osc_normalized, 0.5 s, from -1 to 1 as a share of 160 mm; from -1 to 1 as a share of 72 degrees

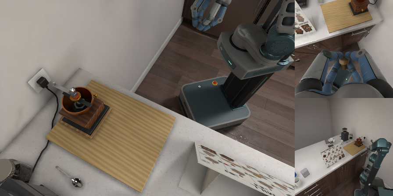R 433 97 1209, 46 25 -85, -18 -91 -37, 21, tips 0 -16 157, 17 0 157, 0 24 157, -24 0 157. Base. Camera 790 640 1699, -13 -48 -87, -97 25 1

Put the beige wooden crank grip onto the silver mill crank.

[0.150, 0.037, 0.046, 0.003, -0.023, 0.012, 0.92, 0.000, 0.000, 0.000, 0.000, 0.000, 0.000, 0.000, 0.000, 0.000, 0.000, 0.000, 0.000, 0.000, 0.000, 0.000]
